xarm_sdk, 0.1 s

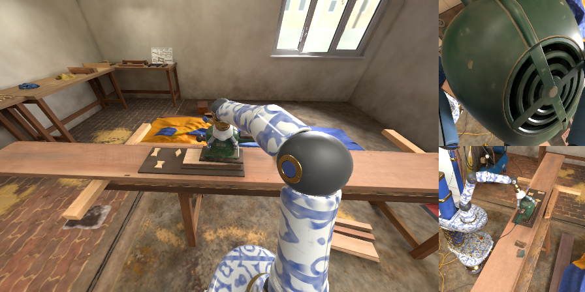R 601 148 228, 49 -3 -87, 41 -88 26, 140, tips 0 -79 146, 73 43 143, -61 34 148. Base. Head 1 39. Camera 26 152 660, 77 2 -63, 2 -100 0
arm.set_servo_cartesian([600.5, 147.9, 228.0, 163.6, -25.0, 32.0])
arm.set_gripper_position(835)
arm.move_thumb(0.0, -79.3, 146.3)
arm.move_index(72.6, 43.0, 142.6)
arm.move_middle(-61.1, 33.7, 147.9)
base.move(0.0, 0.0, 0.0)
head.move(1.4, 39.2)

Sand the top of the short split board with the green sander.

arm.set_servo_cartesian([600.2, 144.2, 226.3, 163.1, -25.9, 32.5])
arm.set_gripper_position(746)
arm.move_thumb(-4.0, -45.2, 150.3)
arm.move_index(17.7, 3.6, 145.6)
arm.move_middle(-11.1, 20.7, 144.4)
base.move(0.0, 0.2, 0.1)
head.move(1.2, 39.2)
